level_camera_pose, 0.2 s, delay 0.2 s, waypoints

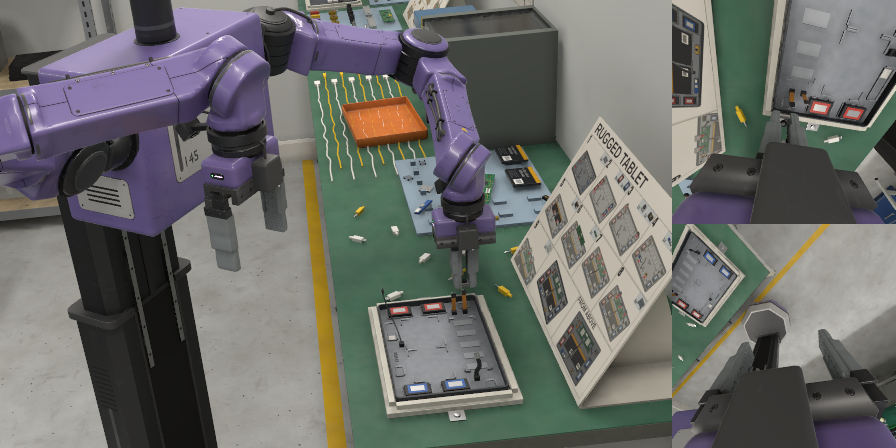R -148 549 1022, 0 100 0, -49 0 -87, 94. L 145 823 1345, 0 100 0, -100 0 -6, 13. Base. Camera 882, -4 46 88, 100 8 0
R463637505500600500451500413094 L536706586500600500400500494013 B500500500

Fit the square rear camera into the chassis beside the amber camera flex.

R463637506 L537710582500600500400500494009
